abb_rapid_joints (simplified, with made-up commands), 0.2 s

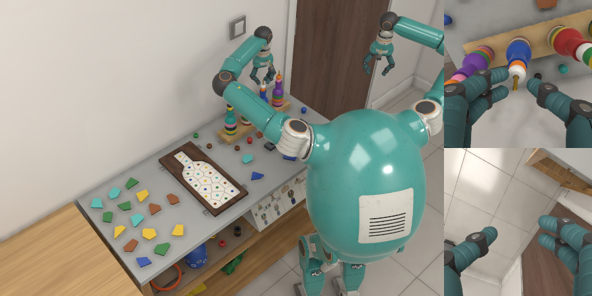R joints 110 77 -64 105 106 -101 -6, 477 -242 253, 0 0 -100, 48 88 1, 45, tips 0 -32 145, 12 30 146, -12 31 146. L joints 111 66 -72 86 -81 93 149, 572 223 210, 6 -2 -100, -22 98 -4, 20, tips 0 19 145, 12 -18 146, -12 -18 146. Torso joints 416. Base. Camera -985 605 1434, 69 -8 -71, -16 -99 -4
T_ROB_R: MoveAbsJ [110.4,77.1,-64.0,104.7,106.2,-101.2,-5.6], v10, fine, tool0;
T_ROB_R: g_MoveTo 45.5;
T_ROB_R: Set_thumb [0.0,-32.0,145.2];
T_ROB_R: Set_index [11.5,30.4,146.0];
T_ROB_R: Set_middle [-11.5,30.7,146.4];
T_ROB_L: MoveAbsJ [110.9,66.0,-71.7,86.4,-81.4,93.3,148.6], v10, fine, tool0;
T_ROB_L: g_MoveTo 19.6;
T_ROB_L: Set_thumb [0.0,18.5,145.3];
T_ROB_L: Set_index [11.5,-18.1,146.4];
T_ROB_L: Set_middle [-11.5,-18.2,146.4];
Set_torso [416.4];
Set_base [0.0,0.0,0.0];

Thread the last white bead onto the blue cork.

T_ROB_R: g_MoveTo 45.7;
T_ROB_R: Set_thumb [0.0,-32.2,145.2];
T_ROB_R: Set_index [11.5,30.5,145.9];
T_ROB_R: Set_middle [-11.5,30.3,146.3];
T_ROB_L: MoveAbsJ [114.8,65.6,-70.8,82.0,-80.1,98.2,147.1], v300, fine, tool0;
T_ROB_L: g_MoveTo 41.0;
T_ROB_L: Set_thumb [0.0,29.4,145.3];
T_ROB_L: Set_index [11.5,-28.9,146.4];
T_ROB_L: Set_middle [-11.5,-29.2,146.4];
Set_base [-0.1,0.0,0.0];
